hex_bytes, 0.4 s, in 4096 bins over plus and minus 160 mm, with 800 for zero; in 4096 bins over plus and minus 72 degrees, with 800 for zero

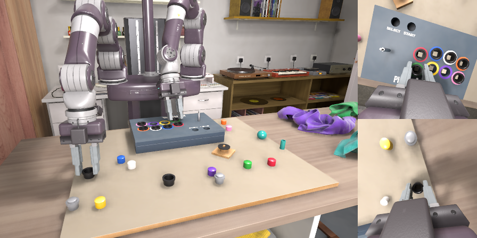R -229 315 495, 2 99 -13, -99 0 -13, 30. L -13 278 784, 13 93 -33, -93 0 -37, 30. Base. Camera 353, 0 34 94, 100 0 0

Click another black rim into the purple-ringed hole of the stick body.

80780180A800800800FEB82A7FC7CF800800800943800800800
